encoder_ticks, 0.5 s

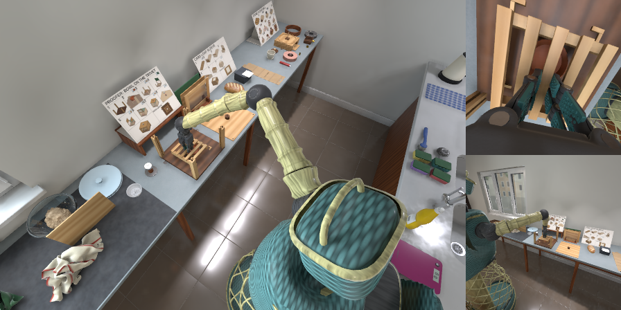R joints 109 43 36 80 -65 -55 -62, 838 -444 92, 0 0 -100, -99 10 0, 17. Torso joints 738. Base. Camera 227 161 1237, 24 -50 -83, -89 -46 2
3293,2537,2457,2956,1311,1427,1340,17,738,0,0,2048

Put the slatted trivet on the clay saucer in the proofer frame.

3283,2555,2446,2939,1314,1437,1307,9,738,0,0,2048
